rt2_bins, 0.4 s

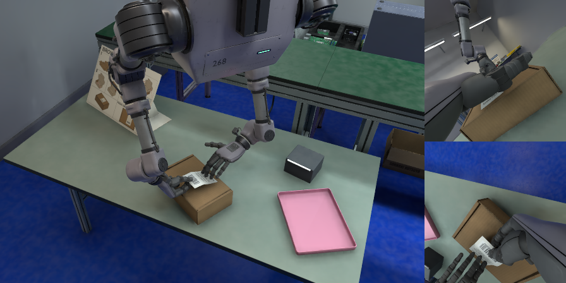R -99 -72 115, -19 96 -21, 17 -18 -97, 0, tips 15 41 124, 21 53 125, 5 50 126, -12 43 56, -28 40 51. L -134 56 74, 11 -46 -88, -16 87 -47, 45, tips 113 -46 54, 26 -106 124, 5 -106 125, -15 -99 122, -39 -101 104. Base. Camera 769 -448 1112, -67 36 -65, 46 89 1

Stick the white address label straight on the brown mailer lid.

0 128 128 128 128 128 128 255 128 128 128 128 128 128 128 128 128 128 128 128 128 128 128 128 128 114 128 128 128 135 128 128 128 128 128 128 128 128 128 128 128 128 128 128 128 128 128 128
